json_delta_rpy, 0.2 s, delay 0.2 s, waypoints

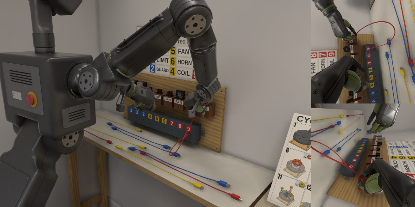R 455 -365 193, 68 -10 -73, 19 98 4, 2, tips 16 34 124, 16 57 126, 7 44 66, -10 42 59, -21 41 53. L 373 -151 196, 58 40 -71, -57 82 -1, 15, tips 15 -25 124, 15 -68 125, 7 -43 74, -10 -41 66, -21 -39 59. Base. Camera -467 -751 509, 81 53 -27, 55 -84 1

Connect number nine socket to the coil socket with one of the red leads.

{"right": {"position": {"x": 3.0, "y": 2.2, "z": 1.6}, "rotation": {"roll": -0.1, "pitch": -0.1, "yaw": -0.3}, "grip": 0.00, "thumb": {"thumb_x": 0.8, "thumb_y": 4.6, "thumb_z": -1.1}, "index": {"index_x": 0.6, "index_y": -4.7, "index_z": -1.4}, "middle": {"middle_x": 0.0, "middle_y": 0.1, "middle_z": -0.2}, "ring": {"ring_x": -0.1, "ring_y": 0.1, "ring_z": 0.0}, "little": {"little_x": 0.4, "little_y": 0.0, "little_z": 0.1}}, "left": {"position": {"x": 0.5, "y": 0.5, "z": -0.4}, "grip": 0.17, "thumb": {"thumb_x": -0.3, "thumb_y": 0.5, "thumb_z": -0.3}, "index": {"index_x": -0.1, "index_y": 0.3, "index_z": 0.0}, "middle": {"middle_x": 0.0, "middle_y": -0.1, "middle_z": 0.2}, "ring": {"ring_x": 0.0, "ring_y": 0.0, "ring_z": -0.6}, "little": {"little_x": 0.2, "little_y": 0.0, "little_z": 0.1}}, "base": {"forward": -0.4, "left": -0.6, "turn_left": 0.0}}
